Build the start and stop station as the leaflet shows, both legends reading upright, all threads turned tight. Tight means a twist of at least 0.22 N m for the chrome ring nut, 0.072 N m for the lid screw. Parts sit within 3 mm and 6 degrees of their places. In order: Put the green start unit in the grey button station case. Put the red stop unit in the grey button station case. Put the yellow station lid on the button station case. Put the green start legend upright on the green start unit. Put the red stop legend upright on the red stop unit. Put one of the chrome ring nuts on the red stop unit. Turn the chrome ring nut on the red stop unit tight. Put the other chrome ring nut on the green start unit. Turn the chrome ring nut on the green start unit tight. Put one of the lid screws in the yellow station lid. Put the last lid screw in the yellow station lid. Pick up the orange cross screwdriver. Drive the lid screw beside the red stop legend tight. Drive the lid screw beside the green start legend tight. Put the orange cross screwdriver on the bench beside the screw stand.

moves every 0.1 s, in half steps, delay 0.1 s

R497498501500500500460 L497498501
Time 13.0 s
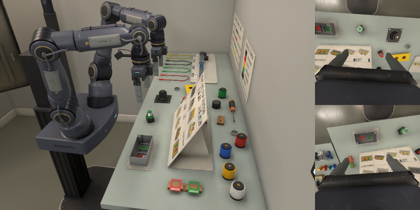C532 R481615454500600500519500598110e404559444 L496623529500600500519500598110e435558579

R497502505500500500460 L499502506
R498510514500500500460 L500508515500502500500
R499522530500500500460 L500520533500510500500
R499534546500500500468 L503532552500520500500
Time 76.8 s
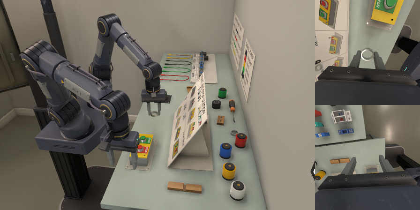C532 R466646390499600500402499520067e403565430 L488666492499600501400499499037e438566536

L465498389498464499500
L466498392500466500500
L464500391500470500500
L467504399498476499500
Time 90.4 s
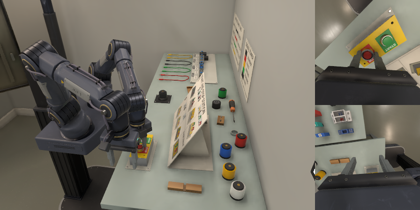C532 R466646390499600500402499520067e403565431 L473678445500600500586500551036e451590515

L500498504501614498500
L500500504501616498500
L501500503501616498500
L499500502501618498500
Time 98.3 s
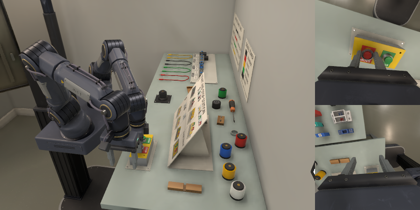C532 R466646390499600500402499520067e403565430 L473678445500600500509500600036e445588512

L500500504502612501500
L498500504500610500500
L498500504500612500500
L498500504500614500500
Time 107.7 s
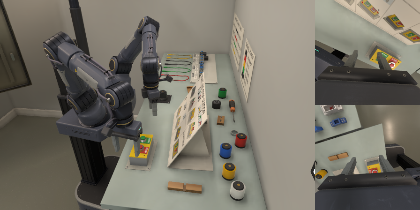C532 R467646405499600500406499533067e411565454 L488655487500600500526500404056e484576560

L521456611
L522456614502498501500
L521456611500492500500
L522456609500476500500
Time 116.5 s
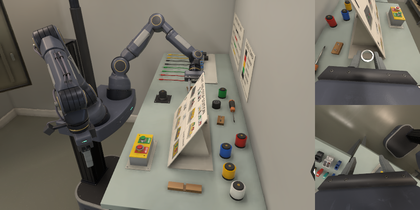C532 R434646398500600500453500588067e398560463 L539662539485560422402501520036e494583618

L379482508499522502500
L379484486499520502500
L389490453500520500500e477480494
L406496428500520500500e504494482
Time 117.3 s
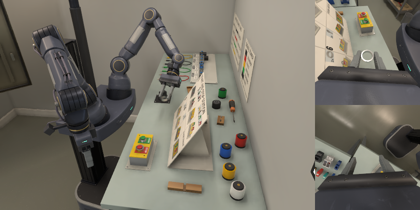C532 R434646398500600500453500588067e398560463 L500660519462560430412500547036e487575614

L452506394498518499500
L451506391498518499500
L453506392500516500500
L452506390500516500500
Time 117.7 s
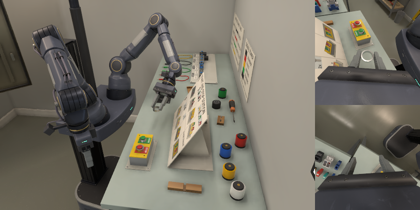C532 R434646398500600500453500588067e398560463 L489661497453560435419500558036e496579598

L454508390500512500500
L455508393498508499500
L459512402498504499500e508532416
L465516413
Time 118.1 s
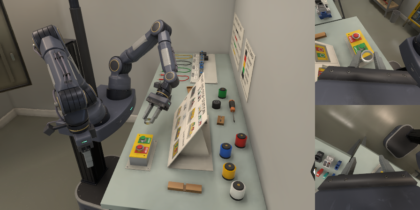C532 R434646398500600500453500588067e398560463 L480663474448560440424500565036e500585577

L474524433
L482528454
L490526478
L496518494
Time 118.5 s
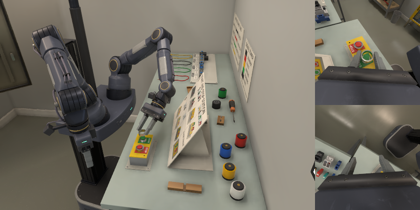C532 R434646398500600500453500588067e398560463 L474669460448560439424500565036e500591563

L501508503
hold
hold
hold
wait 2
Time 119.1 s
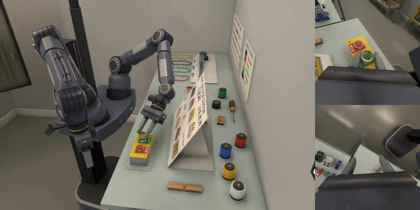C532 R434646398500600500453500588067e398560463 L474671460448560439424500565036e501593562

R500498504 L501498503
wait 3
L499500502
L499504502
L499506502
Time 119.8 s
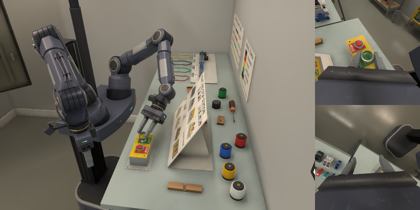C532 R434646398500600500453500588067e398560463 L475671460448560439424500565036e501593562

L498508504
L498510504
L498510504
L499510502502502501500
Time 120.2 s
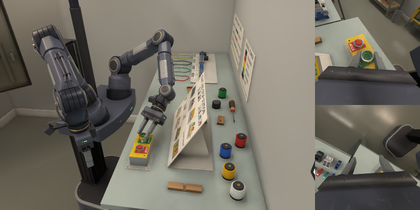C532 R434646398500600500453500588067e398560463 L475673460448560439424500565036e502594562

L499508502
L497508501500500500500
L498510504
L498508504
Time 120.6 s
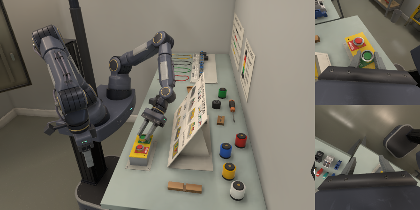C532 R434646398500600500453500588067e398560463 L475675460448560440424499566036e502595561

L499498502
hold
hold
hold
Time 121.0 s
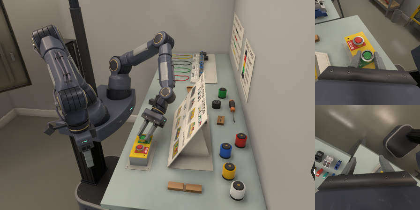C532 R434646398500600500453500588067e398560463 L475676460448560440424500565036e503596561

hold
hold
L499498502500500500511
hold
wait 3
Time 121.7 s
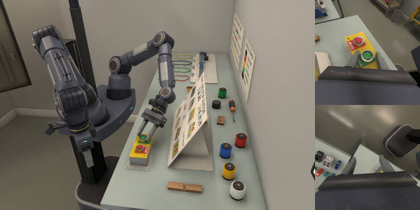C532 R434646398500600500453500588067e398560463 L475676460448560440424499565047e502596560

L498490504
L498480504
L498472504512494499500
L500472504530486496500
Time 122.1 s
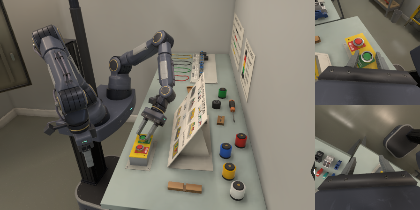C532 R434646398500600500453500588067e398560463 L475673460448561440424499565047e502595561

L500480504550474492500
L500492504565460488500
L501498503572450483500
L501502503569448479500
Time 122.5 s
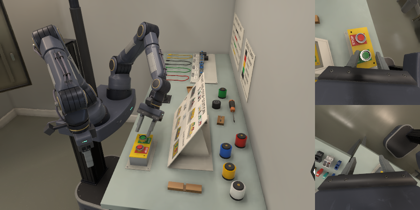C532 R434646398500600500453500588067e398560463 L475670461464583458411483543047e484580552

L503506503560450475500
L502508505552452473500
L500508504540458475500
L500508504532466478500
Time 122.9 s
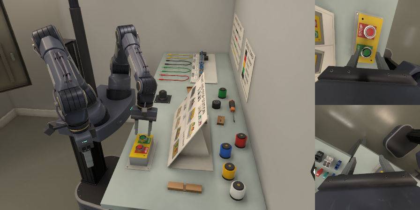C532 R434646398500600500453500588067e398560463 L476671461489599487401489504047e459578536

L500514504523476484500
L498524504510488492500
L499526502
L499520502501500498460
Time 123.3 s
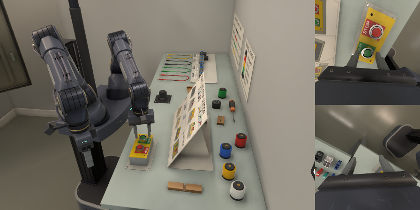C532 R434646398500600500453500588067e398560463 L476675461500600500401500488047e449583528

L498510504500500500460
L498504504500500500460
hold
L499498502500500500460
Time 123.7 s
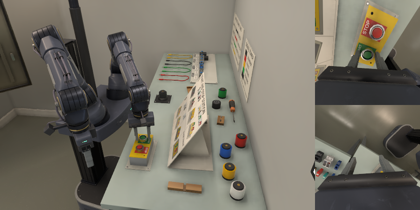C532 R434646398500600500453500588067e398560463 L476677461500600500401500488037e449584527

L499498502500500500490
L499498502498500499490
L499498502498500499490
hold
hold
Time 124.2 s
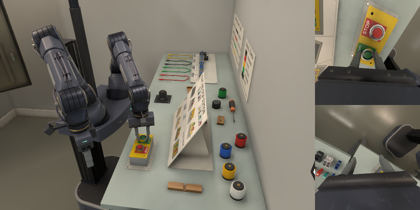C532 R434646398500600500453500588067e398560463 L476677461500600500401500488036e449584527

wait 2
L499498502500544500500
L499498502500588500500
L499498502500610500500
L499498502499612502500
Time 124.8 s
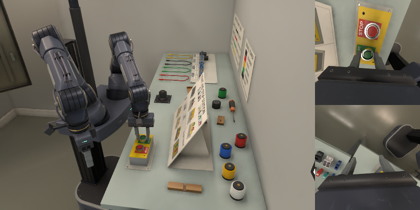C532 R434646398500600500453500588067e398560463 L476678461500600500402500517036e452584528

L499498502499612502500
L499498502498612499500e541502512
L498498504498612499500
L498498504499610502500
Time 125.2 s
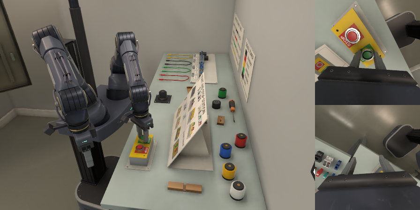C532 R434646398500600500453500588067e398560463 L476678461500600500444500583036e459584530

L499498502500608500500
L499498502500612500500
L499498502500610500500
L498498504500612500500
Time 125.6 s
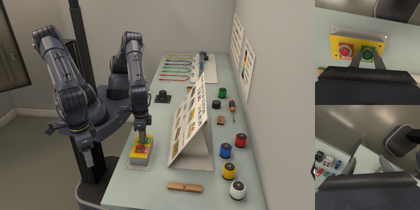C532 R434646398500600500453500588067e398560463 L476678461500600500520500598036e466585532

L498498504500612500500
L498498504500612500500
L498498504500608500500
L498498504500612500500
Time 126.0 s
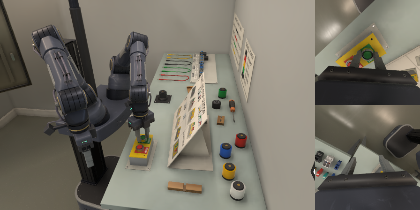C532 R434646398500600500453500588067e398560463 L476678461500600500583500555036e472587533

L498498504500612500500
L499498502502612501500
L499498502501612498500
L498498504500610500500e529522504
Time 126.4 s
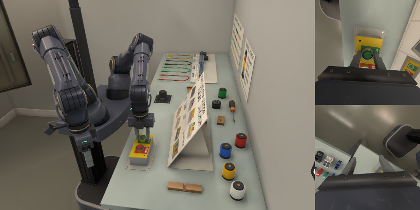C532 R434646398500600500453500588067e398560463 L476678461500600500598500478036e477590535

L500498504500610500500
L501498503500612500500
L499498502500612500500
L499498502500612500500
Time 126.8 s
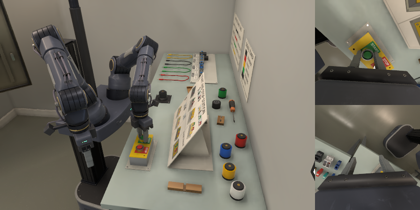C532 R434646398500600500453500588067e398560463 L476678461500600500553500415036e483594536

L499498502498612499500
L498498504498612499500
L499498502498610499500
L499498502500612500500e519524502
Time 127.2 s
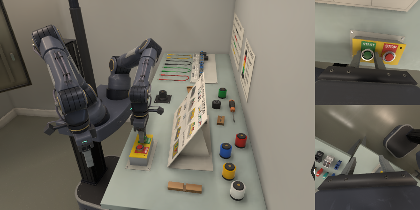C532 R434646398500600500453500588067e398560463 L476678461500600500477500403036e486598536

L499498502500612500500
L499498502498612499500
L499498502498610499500
L499498502500602500511
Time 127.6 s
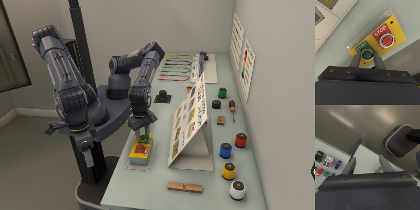C532 R434646398500600500453500588067e398560463 L476678461500600500414500449036e490602537

L499498502500566500500
L499498502498528499500
hold
L498498504500500500500
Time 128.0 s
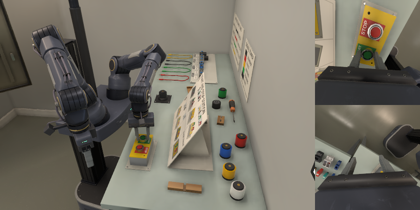C532 R434646398500600500453500588067e398560463 L476678461500600500400500496043e491604537

hold
L499500502500492500500
L499500502500456500500e498500499
L499498502500416500500
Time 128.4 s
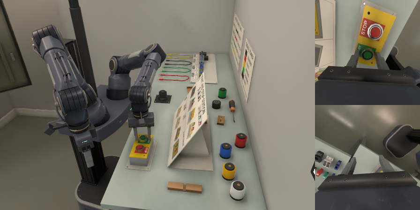C532 R434646398500600500453500588067e398560463 L476678461500600500400500494047e491604537

L498498504500394500500
L497498503500392500500
L497498503500390500500
L499498502500392500500e486486496
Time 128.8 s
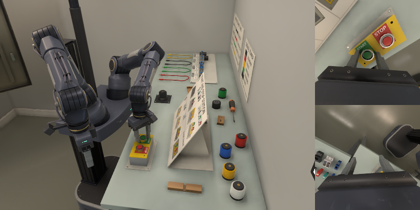C532 R434646398500600500453500588067e398560463 L476678461500600500426500433047e489601537

L499498502500392500500
L499498502500390500500
L499498502500388500500
L499498502501390498500
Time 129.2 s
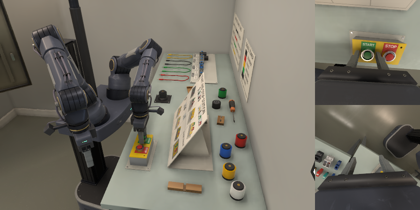C532 R434646398500600500453500588067e398560463 L476678461500600500494500400047e486597536

L498498504501392498500
L497498503500390500500e482486496
L498498504500390500500
L501498503500388500500
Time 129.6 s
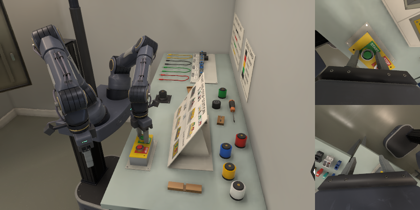C532 R434646398500600500453500588067e398560463 L475678461500600500566500425047e481593535

L499498502500388500500
L499498502500390500500
L499498502500392500500
L498498504500390500500
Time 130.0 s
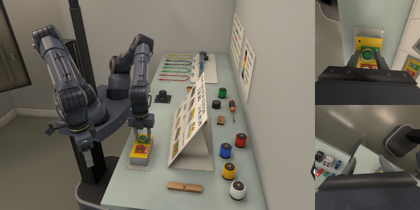C532 R434646398500600500453500588067e398560463 L476678461500600500600500494047e476590534

L498498504500390500500
L499498502500388500500e477492494
L499498502500390500500
L498500504500392500500
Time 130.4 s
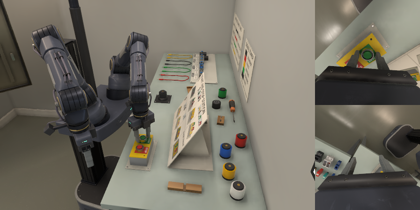C532 R434646398500600500453500588067e398560463 L476678461499600500574500567047e471587533

L497498503500392500500
L497498501500392500500
L499498502501390498500
L501498503501390498500
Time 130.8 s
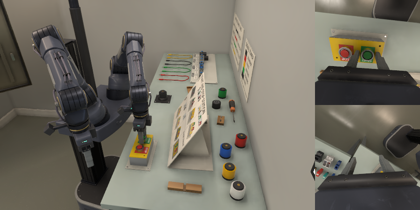C532 R434646398500600500453500588067e398560463 L475678461499600500506500600047e465585531

L499498502500392500500
L499498502498392499500
L498500504500390500500
L498498504500392500500
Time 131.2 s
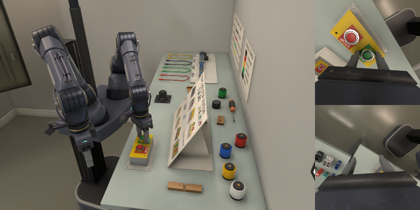C532 R434646398500600500453500588067e398560463 L476678461500600500433500574047e458584529

L499498502500394500500e476502491
L499498502500398500500
L499500502500436500500
L498500504498474499500
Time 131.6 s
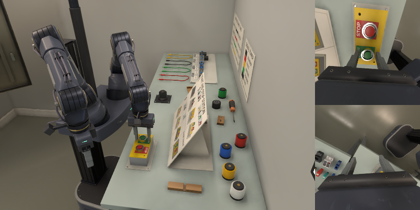C532 R434646398500600500453500588067e398560463 L476678461500600500400499508047e452584528

L498498504
L499498502500500500460
L499498502500500500460
L499498502500500500460
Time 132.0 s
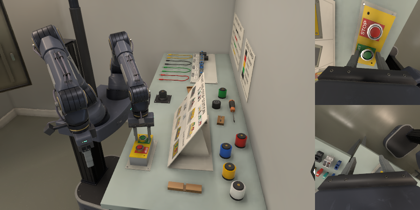C532 R434646398500600500453500588067e398560463 L475678461500600500400500496047e451584527

L498498504500500500461
L499498502
hold
hold
hold
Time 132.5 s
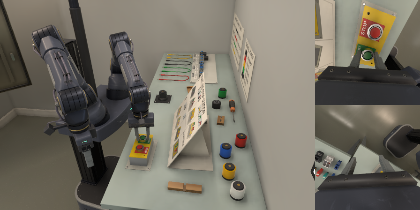C532 R434646398500600500453500588067e398560463 L476678461499600500400499496036e451584527

hold
L498498504501546498500
L498498504498594499500
L498498504500616500500
L499498502500614500500
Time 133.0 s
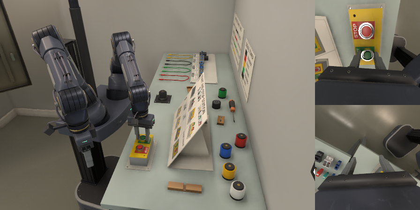C532 R434646398500600500453500588067e398560463 L475678461500600500407500538036e453584528

L499498502500614500500
L499498502500616500500
L499498502498618499500
L499498502498616499500
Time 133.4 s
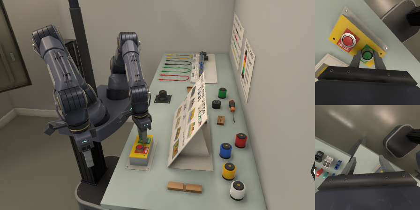C532 R434646398500600500453500588067e398560463 L475678461500600501465499594036e460585530

L499498502500616500500
L499498502500616500500
L499498502499616502500
L499498502499616502500e539514511
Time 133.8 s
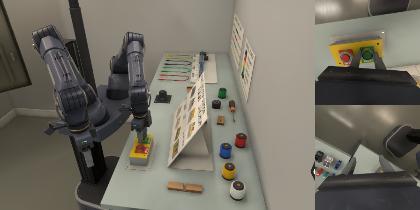C532 R434646398500600500453500588067e398560463 L475678461500600501546499589036e467586532

L499498502497616501500
L499498502498614499500
L497498501500614500500
L497498501500618500500
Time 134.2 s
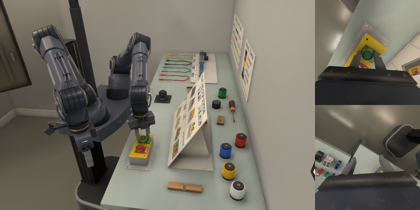C532 R434646398500600500453500588067e398560463 L476678461500600500597500526036e474589534

L499498502499616502500
L499498502499618502500
L497498501500614500500
L497498501498616499500
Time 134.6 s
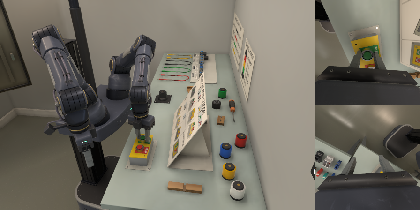C532 R434646398500600500453500588067e398560463 L476678461500600501584500446036e479592535

L498498504497618501500
L498498504499616502500e528524506
L499498502500616500500
L497498501500618500500
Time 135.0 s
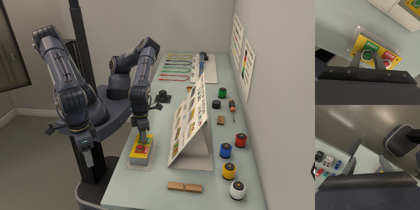C532 R434646398500600500453500588067e398560463 L476678461500600500516500401036e484596536

L498498504500616500500
L498498504500616500500
L498498504500618500500
L499498502500616500500e520526500
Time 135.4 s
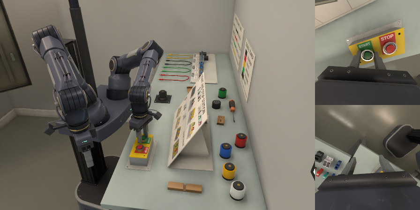C532 R434646398500600500453500588067e398560463 L476678461500600500438500422036e488600536

L499498502500618500500
L499498502500608500511
L499498502500568500500
L499498502500528500500
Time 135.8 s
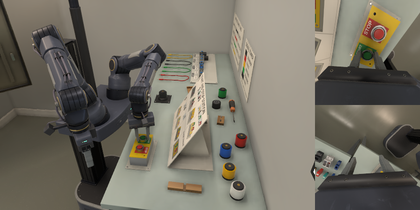C532 R434646398500600500453500588067e398560463 L475678461500600500401500489036e491604537

hold
hold
hold
L498498504500492500500
